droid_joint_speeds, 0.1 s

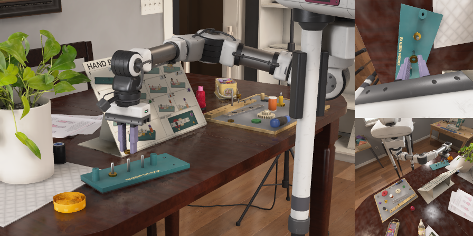R joints -45 103 -93 82 -78 89 -5, 281 586 85, 1 1 -100, 75 66 2, 21. Torso joints 659. Base. Camera -1139 999 583, 90 -35 -27, -37 -93 -1

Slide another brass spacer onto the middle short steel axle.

[0.00, -0.03, -0.02, 0.01, -0.02, -0.03, 0.01, 1.00, 0.000, 0.000, 0.000, 0.00]
